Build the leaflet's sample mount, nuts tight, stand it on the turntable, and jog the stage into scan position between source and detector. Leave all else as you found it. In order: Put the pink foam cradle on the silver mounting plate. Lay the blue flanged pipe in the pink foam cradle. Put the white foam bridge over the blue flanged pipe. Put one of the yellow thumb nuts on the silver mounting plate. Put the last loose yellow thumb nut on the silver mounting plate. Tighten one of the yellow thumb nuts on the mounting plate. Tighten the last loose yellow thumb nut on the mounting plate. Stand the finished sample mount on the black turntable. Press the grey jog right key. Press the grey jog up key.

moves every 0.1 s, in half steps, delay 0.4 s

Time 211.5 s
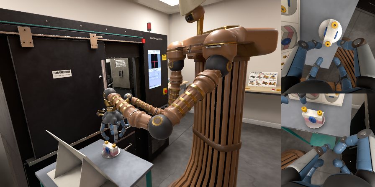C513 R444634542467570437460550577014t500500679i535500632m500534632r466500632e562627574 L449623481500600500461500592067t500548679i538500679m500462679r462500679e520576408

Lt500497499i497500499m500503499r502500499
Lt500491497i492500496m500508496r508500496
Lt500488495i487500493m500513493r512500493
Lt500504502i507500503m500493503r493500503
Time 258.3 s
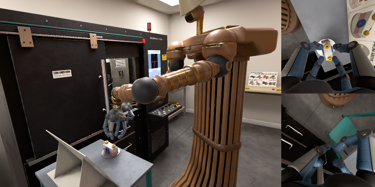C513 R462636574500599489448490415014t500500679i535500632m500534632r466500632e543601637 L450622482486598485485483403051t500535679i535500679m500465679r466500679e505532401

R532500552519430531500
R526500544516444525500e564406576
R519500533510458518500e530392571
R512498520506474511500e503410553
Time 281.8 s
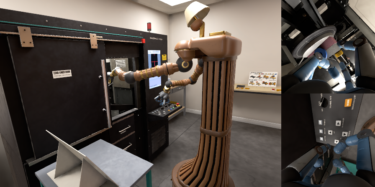C513 R552640702468591526505529404014t500500679i535500632m500534632r466500632e661576741 L379561699421547540457504410108t500553678i474500613m502425682r423500679e477538575

L502500498t500510500m499503500
Lt500502501m499504500
Lt500499501m499505500
Lm500506500
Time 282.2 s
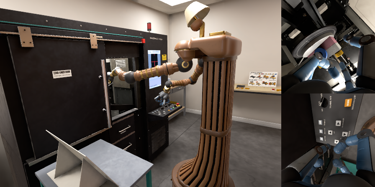C513 R552640702468591526505529404014t500500679i535500632m500534632r466500632e661576741 L379561699421547540457504410142t500586677i474500613m503424682r423500679e477538575

Lm500506500
Lm501506500
hold
L505496495m502506500
L524492487m502506501
L542488479m502505501
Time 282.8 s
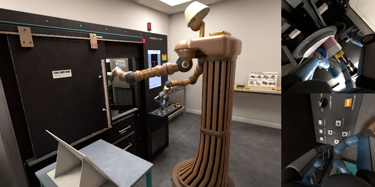C513 R552640703468591526505529404014t500500679i535500632m500534632r466500632e661576741 L379561700421547540457504410146t500591678i474500613m502425682r423500679e477538575

L553486472
L557486471m500503499e497504466
L559492471t500501500m498499498
L562496472m497495497
L568502473500508500500t500502500m497494498
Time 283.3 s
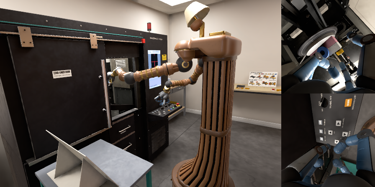C513 R552640703468591526505529404014t500500679i535500632m500534632r466500632e661576741 L385560697421546540457504410145t500591678i474500613m504426682r423500679e476540569

L573504468501514504500
L584508461501518506500e509534428
L595512457503518505500m499499499e514536423
L599514456503518505500e518538424
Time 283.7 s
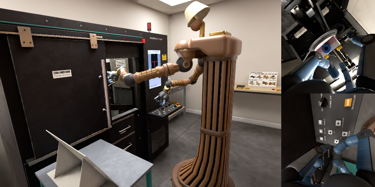C513 R552640702468591526505529404014t500500679i535500632m500534632r466500632e661576741 L398558690421546541456504410145t500592678i474500613m502427680r423500679e476543559

L597516456503518505500e521536428
L597516458503518505500m500499500
L597514458503520503500
L599514458501520504500
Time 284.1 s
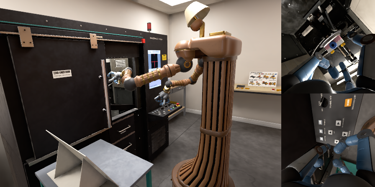C513 R552639702468591526505529404014t500500679i535500632m500534632r466500632e661576741 L417561682425542551445504416149t500593678i474500613m500424679r423500679e479551542

L599514458501518506500
L600514462503518505500e535528437
L601514466503520505500
L602514472503522505500
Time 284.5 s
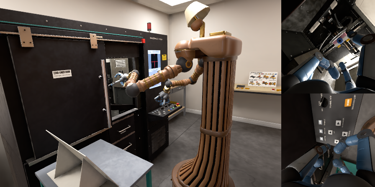C513 R552639702468591526505529404014t500500679i535500632m500534632r466500632e661576741 L438564673431538562434503425150t500593678i474500613m500423679r423500679e485559525

L604514478503522505500
L605512485507526505500
L605512492513530503500
L602512498515532505500
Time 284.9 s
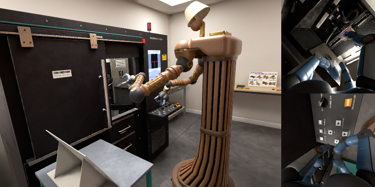C513 R552639702468591526505529404014t500500679i535500632m500534632r466500632e661576741 L459567665439533572424501435150t500593678i474500613m500423679r423500679e494566512

R504500501 L599510505517534504500
R515512513 L599510511517536504500
R529526529498500498500 L598510516517534502500
R539536541497500497500 L598510520517534502500
